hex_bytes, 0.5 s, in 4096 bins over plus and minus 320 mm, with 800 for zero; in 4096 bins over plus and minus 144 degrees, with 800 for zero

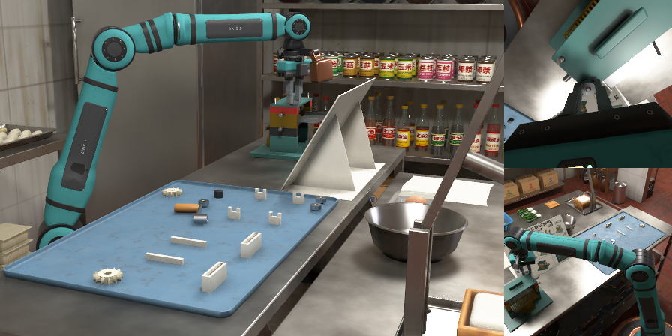R 132 306 2083, 1 100 0, 76 -1 65, 24. Base. Camera 495, 0 25 97, 100 0 0

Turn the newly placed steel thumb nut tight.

8018018017FD804B50FF6800800800
